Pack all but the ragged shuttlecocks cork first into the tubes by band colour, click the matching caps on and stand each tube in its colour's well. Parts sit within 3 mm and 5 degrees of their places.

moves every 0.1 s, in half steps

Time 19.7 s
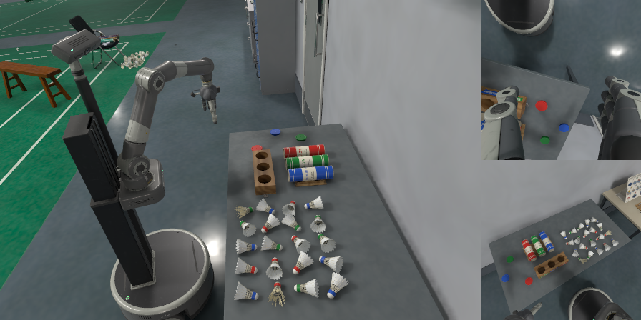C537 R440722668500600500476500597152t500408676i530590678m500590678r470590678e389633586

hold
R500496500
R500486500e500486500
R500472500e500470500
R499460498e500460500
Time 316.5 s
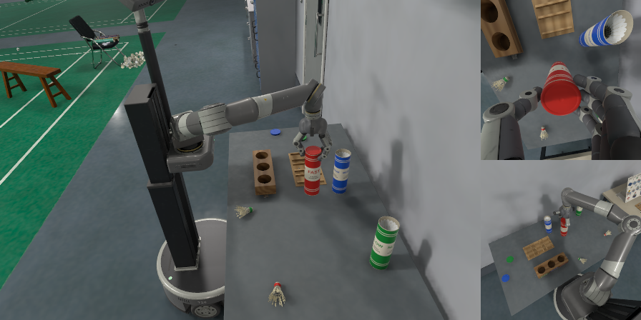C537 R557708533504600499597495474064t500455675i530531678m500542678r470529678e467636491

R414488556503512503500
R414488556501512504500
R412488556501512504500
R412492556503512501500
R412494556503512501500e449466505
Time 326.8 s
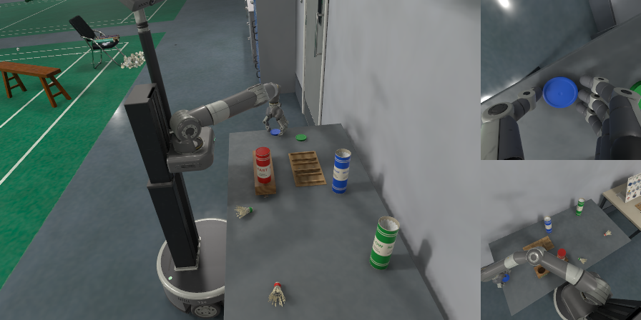C537 R534781702503600499586497448067t500453676i530542678m500543678r470542678e505676614

Rt500501500i500499500m500499500r500499500
Rt500509499i500496499m500495499r500496499
Rt500517497i500492498m500492498r500492498
Rt500521496i500490498m500489498r500490498
Rt500515497i500494499r500494499
Rt500511499i500496500r500496500
Rt500507499i500499500m500489499r500498500
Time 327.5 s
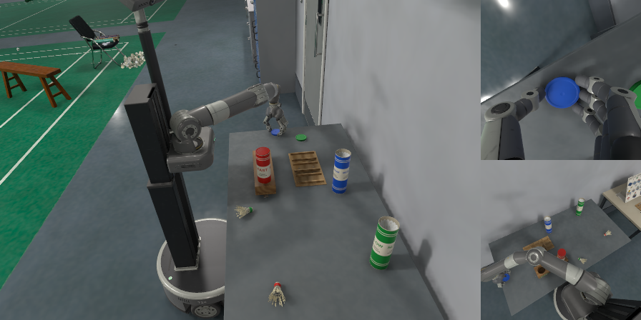C537 R534781702503600498586497448063t500459675i530534677m500545678r470535677e505676615

Rt500504500i500501501m500490500r500500501
R500502500t500503500i500503501m500491500
R500496500t500501500i500503501m500492500r500502501
R502468495500498500500t500501500r500502500
R505436485500494500500t500501500m500493499
R518424460502490499500t500501500i500501500m500494499
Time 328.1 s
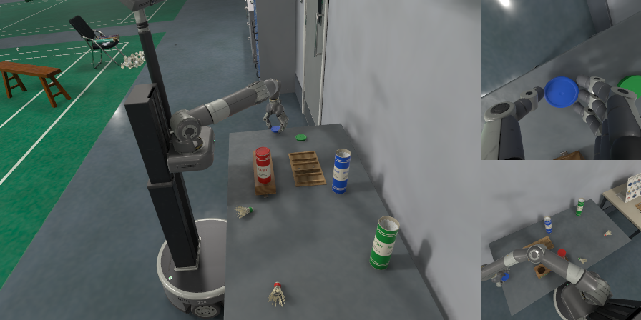C537 R535772699503600499587496451065t500456676i530537678m500544679r470537678e506671612

R529432433500484500500
R539440417499482503500i500501500
R539444412499482503500
R539450410499482503500t500503500m500494499
R539452410499482503500i500499500m500493499r500499500
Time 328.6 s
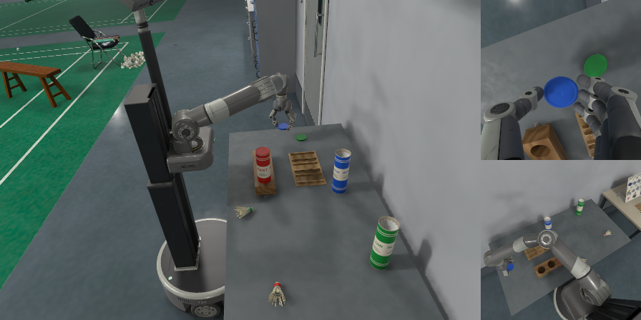C537 R545756677503600500594497467065t500455676i530538678m500543678r470537678e513657590

R542452407498482501500t500504499e512478413
R542454407498482501500e508480413
R542456407501482502500m500495499
R542456407499482503500
R542458407498484501500
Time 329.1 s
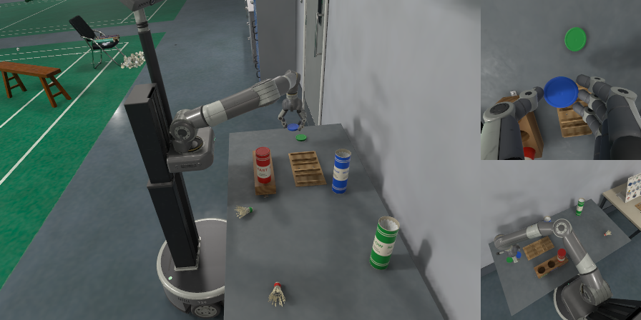C537 R557743651503600500599497484065t500456676i530537678m500543678r470537678e514651566

R540458410498484501500t500503500
R540460408498482501500
R542458407500482500500i500501500
R542460407500482500500e488498434
R540462408498482501500e488502441
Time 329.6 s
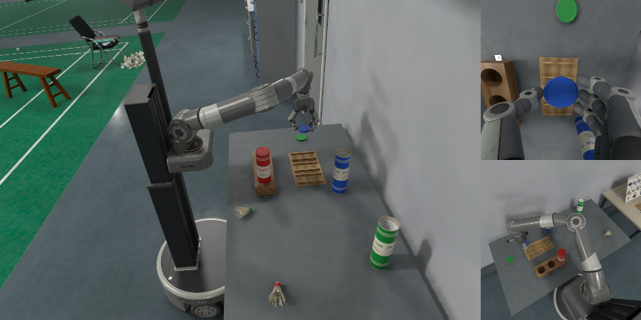C537 R568732626504600501600496501065t500455676i530537678m500543678r470537678e511647546

R540464408498482501500t500504500m500494500e485500444
R542462407498484501500i500499500e485500450
R542464407499484503500
R542464407500482500500
R542466407500482500500m500495499
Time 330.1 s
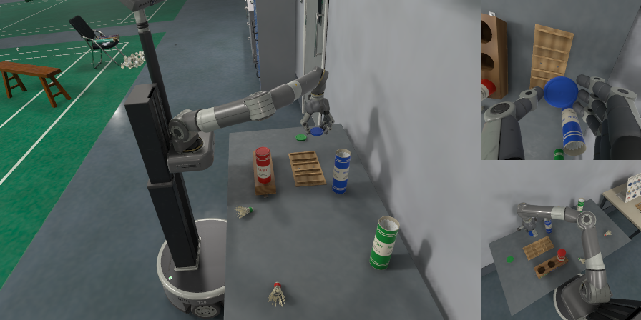C537 R580722600504600502598496518065t500455676i530537678m500543679r470537678e507648531

R541466405498482501500t500503499i500501500r500501500
R541468405498482501500
R542470407498484501500
R543472405498484501500t500503500e495516480
R543474405499482498500t500504500m500494499r500499500e497520480
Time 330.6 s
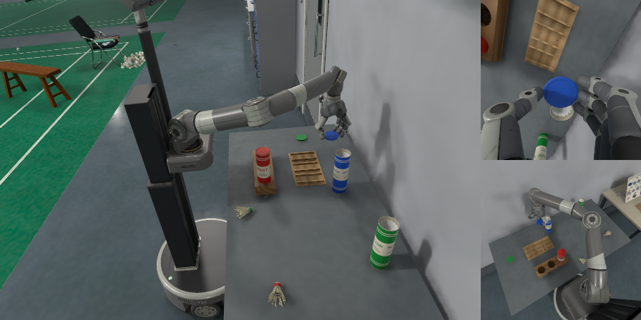C537 R591713573503600502594497535065t500455676i530537678m500543678r470537678e504650524

R542480403499482498500t500505500i500499500e502518487
R540488408498484501500e503520497
R530510434498486501500
R517530464497490499500t500504499
R507526485497494499500t500503499m500495499
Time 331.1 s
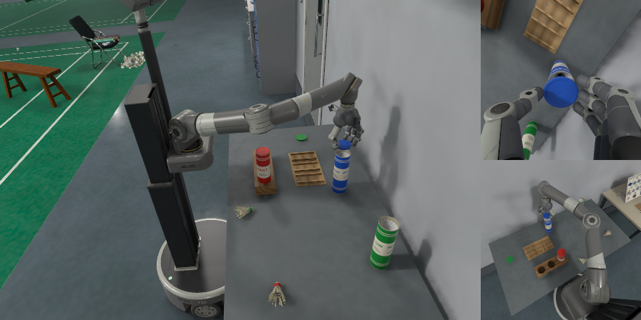C537 R599715555502600502588497547064t500456676i530537678m500543678r470536678e505656521

R502512495499496498500i500501500m500495500r500501500
R502504499t500502500
Rt500503500
R500500500m500494499
Rt500504500i500499500m500494499r500499500
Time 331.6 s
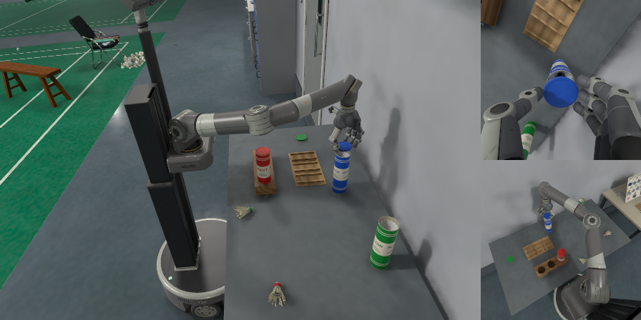C537 R600716555503600502588497548065t500455676i530537678m500543679r470537678e505658521

R500502500t500505499
R501514502
R501526504
R501530502t500503500m500495499
R500528500i500501500r500501500
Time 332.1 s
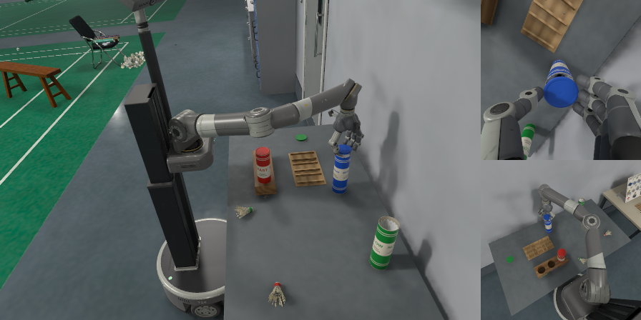C537 R600721555503600502588497548065t500456676i530537678m500543678r470536678e505660520

R498520501
R500512500t500503500
R500508500
R500510500t500504499m500494499
R500514500t500505499i500499500r500499500
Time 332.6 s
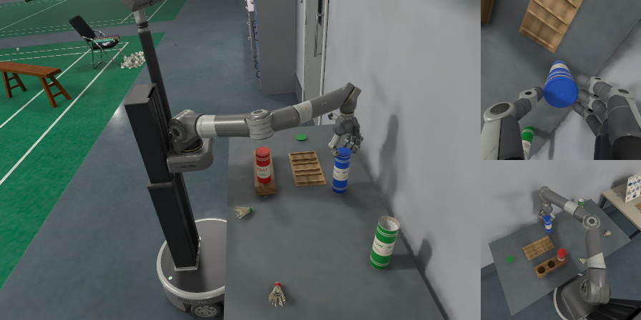C537 R600725555503600502588497548064t500455676i530537678m500543678r470537678e506662519

R500516500
hold
Rt500503500m500495500r500501500
R500504500i500501500r500501500
hold
Rt500505500i500499500m500493500r500499500
Rt500513498i500495499m500489498r500495499
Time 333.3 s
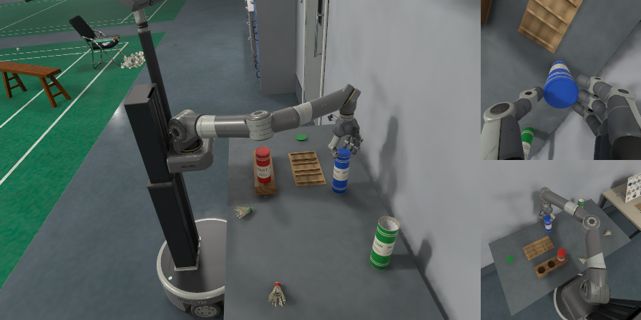C537 R600726555503600502588496548064t500456676i530537678m500543679r470537678e506663519

Rt500521495i500491498m500484497r500491498
Rt500525494i500489498m500482497r500489498
R500504500t500524494m500479496
R500510500t500524494m500478496r500491498
R500516500
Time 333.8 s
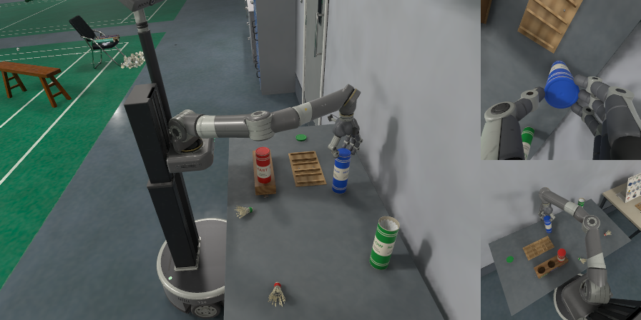C537 R600727555503600502588496548062t500458675i530532677m500544678r470532677e506663519

R500520500
R502524499
Rt500525494i500492498m500481497
R503520501
R503510501
R500500500
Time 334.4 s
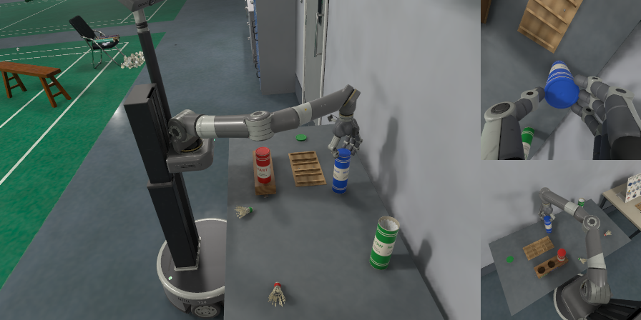C537 R600727555503600502588496548062t500459675i530532677m500544678r470532677e506663519

R500500500
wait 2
Rt500513498i500496499m500490499r500496499
Rt500499500i500499500m500499500r500499500
Rt500499500i500501500m500501500r500501500
Rt500498500i500503500m500503500r500503500
Rt500497500i500504500m500504500r500504500
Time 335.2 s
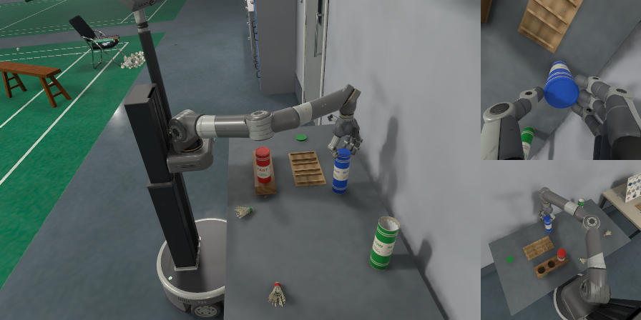C537 R600727555503600502588496548067t500456675i530533677m500546678r470534677e505662519

Rt500493500i500513500m500508500r500513500
Rt500491500i500514501r500514501
Rt500495501m500502500r500511501
Rm500497500
hold
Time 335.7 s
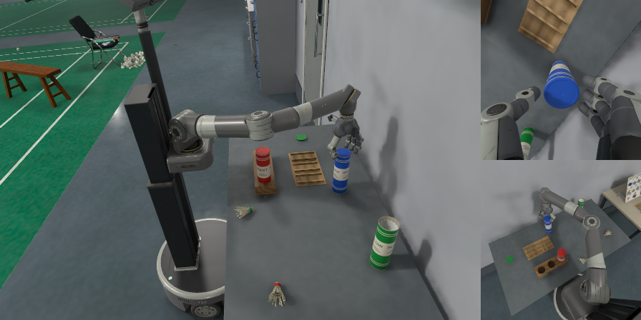C537 R600727555503600502588496548079t500449676i530548678m500550678r470548678e505663519

hold
hold
R500510500
R502528499
R502532499
R500516500
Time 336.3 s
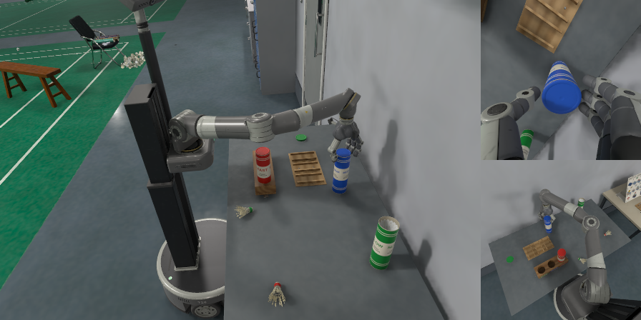C537 R600731555503600502588497548077t500449676i530548678m500549678r470549678e506665519

hold
hold
hold
Rt500505500i500495500m500495500r500495500
hold
